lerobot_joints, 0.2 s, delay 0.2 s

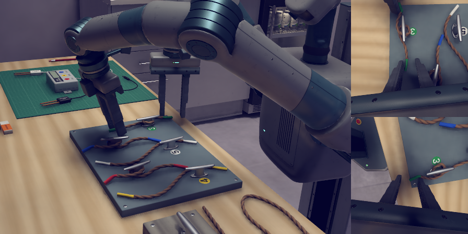R joints 153 28 -130 134 -47 58 172, 381 -143 34, 0 0 -100, 99 -16 0, 45. L joints 127 0 -124 76 -26 78 71, 546 -82 32, -30 -10 -95, -32 95 0, 32. Torso joints 454. Camera 743 996 553, -28 -87 -41, -96 29 5
{"right_j1.pos": 152.6, "right_j2.pos": 28.4, "right_j3.pos": -130.0, "right_j4.pos": 134.3, "right_j5.pos": -47.3, "right_j6.pos": 58.1, "right_j7.pos": 172.5, "right_grip.pos": 35, "left_j1.pos": 126.8, "left_j2.pos": -0.4, "left_j3.pos": -124.2, "left_j4.pos": 76.3, "left_j5.pos": -25.5, "left_j6.pos": 77.7, "left_j7.pos": 71.1, "left_grip.pos": 25, "t1.pos": 454.1}

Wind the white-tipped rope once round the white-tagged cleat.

{"right_j1.pos": 153.0, "right_j2.pos": 30.1, "right_j3.pos": -125.4, "right_j4.pos": 131.1, "right_j5.pos": -44.2, "right_j6.pos": 64.1, "right_j7.pos": 163.5, "right_grip.pos": 35, "left_j1.pos": 128.7, "left_j2.pos": -0.1, "left_j3.pos": -122.8, "left_j4.pos": 73.5, "left_j5.pos": -25.0, "left_j6.pos": 82.2, "left_j7.pos": 70.1, "left_grip.pos": 25, "t1.pos": 454.0}
